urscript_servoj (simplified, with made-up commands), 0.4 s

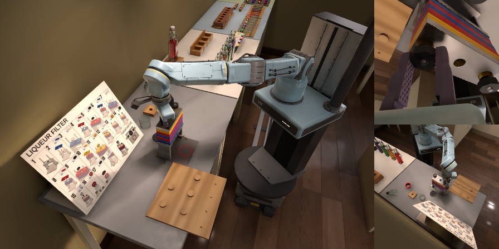R joints -17 71 -71 41 26 114 126, 753 -7 1056, -1 -1 -100, -9 -100 1, 27. Torso joints 586. Base. Camera 1024 636 1689, -37 -62 -69, -87 50 1
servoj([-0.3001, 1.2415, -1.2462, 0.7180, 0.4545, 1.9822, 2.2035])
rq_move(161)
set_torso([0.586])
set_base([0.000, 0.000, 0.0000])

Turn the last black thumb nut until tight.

servoj([-0.3252, 1.2493, -1.2960, 0.7575, 0.4944, 1.9788, 2.3969])
rq_move(188)
